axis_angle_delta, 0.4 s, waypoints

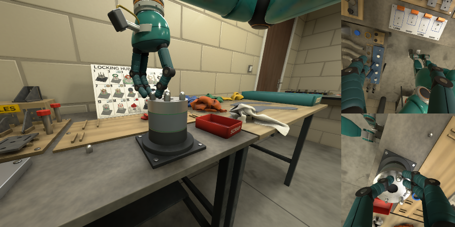R 411 -203 1001, 0 0 -100, 96 29 0, 17, tips 0 -17 146, 12 16 146, -12 17 147. L 339 403 1263, 0 0 -100, 0 -100 0, 126, tips 0 75 145, 12 -74 147, -12 -74 147. Base. Head -40 15. Camera 175 -60 1019, 74 -62 -26, -64 -77 0

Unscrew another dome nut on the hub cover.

right position: 0.0 0.2 0.0; rotation: 0.00 -0.01 -1.00 53.8; gripper: 1.8; thumb: 0.0 -0.1 0.0; index: 0.0 0.0 0.0; middle: 0.0 0.0 0.0
left position: 0.0 0.0 0.0
base: 0.0 0.0 0.0
